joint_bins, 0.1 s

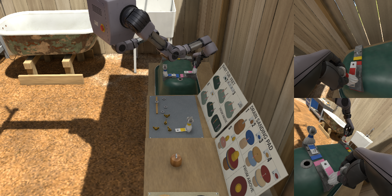R joints 37 -1 56 41 -89 -79, 575 -132 113, -4 10 -99, 14 99 9, 12, tips 15 32 124, 21 58 125, 5 59 125, -12 43 55, -28 40 51. L joints 10 -4 89 -2 -56 1, 562 240 105, 10 -4 -99, -99 -1 -10, 12, tips 15 -32 124, 21 -58 125, 5 -59 125, -12 -43 56, -28 -40 51. Torso joints 589. Base. Camera -648 -1369 1111, 43 67 -60, 83 -55 -3

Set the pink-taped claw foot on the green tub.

129 128 125 128 130 127 0 128 128 128 128 128 128 128 128 128 128 128 128 128 128 128 128 128 126 128 129 128 0 128 128 128 128 128 128 128 128 128 128 128 128 128 128 128 128 128 128 128
